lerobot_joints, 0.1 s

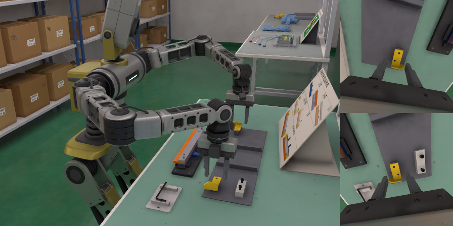R joints 90 47 -91 92 -90 89 -44, 485 -240 62, 0 0 -100, 100 -2 0, 46. L joints 104 40 -111 90 -79 78 -44, 493 203 61, 0 0 -100, -100 2 0, 48. Torso joints 369. Base. Camera 652 -1183 650, -29 88 -38, 95 31 -1
{"right_j1.pos": 90.4, "right_j2.pos": 47.4, "right_j3.pos": -91.0, "right_j4.pos": 92.0, "right_j5.pos": -89.6, "right_j6.pos": 89.4, "right_j7.pos": -44.3, "right_grip.pos": 42, "left_j1.pos": 104.1, "left_j2.pos": 39.5, "left_j3.pos": -111.1, "left_j4.pos": 89.8, "left_j5.pos": -78.8, "left_j6.pos": 78.2, "left_j7.pos": -44.0, "left_grip.pos": 44, "t1.pos": 369.2, "forward.pos": 0.0, "left.pos": 0.0, "turn_left.pos": 0.0}

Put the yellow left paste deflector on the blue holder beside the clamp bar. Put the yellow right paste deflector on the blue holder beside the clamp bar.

{"right_j1.pos": 88.6, "right_j2.pos": 47.3, "right_j3.pos": -91.6, "right_j4.pos": 91.8, "right_j5.pos": -90.9, "right_j6.pos": 87.5, "right_j7.pos": -44.4, "right_grip.pos": 42, "left_j1.pos": 102.3, "left_j2.pos": 39.3, "left_j3.pos": -111.7, "left_j4.pos": 89.9, "left_j5.pos": -80.2, "left_j6.pos": 76.3, "left_j7.pos": -43.6, "left_grip.pos": 44, "t1.pos": 369.2, "forward.pos": -0.2, "left.pos": 0.0, "turn_left.pos": 0.0}
